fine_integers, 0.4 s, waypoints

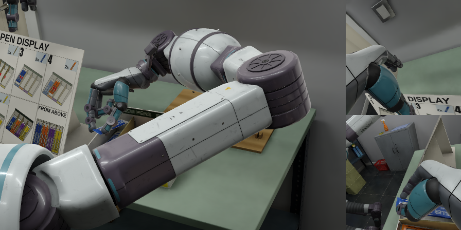R 570 -220 114, -71 22 -66, 31 95 -2, 5, tips 22 40 153, 24 74 154, 9 56 78. L 783 6 321, 0 0 -100, -100 0 0, 119, tips 22 14 152, 30 -130 154, 6 -130 154. Base. Camera -589 -543 852, 85 10 -52, 9 -99 -5
56953,-21962,11439,-3749,-22696,-1421,508,2219,3955,15282,2401,7419,15418,903,5587,7838,78328,623,32105,22218,-22209,-6,11900,2153,1358,15193,2991,-12962,15359,582,-13015,15447,0,0,0

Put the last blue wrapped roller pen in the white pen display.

56952,-21954,7312,-3765,-22717,-1415,0,2416,5278,14909,2575,6210,15056,903,5589,7831,78293,625,32131,22216,-22208,-3,11900,2153,1358,15193,2991,-12962,15359,582,-13015,15447,-9,-7,3
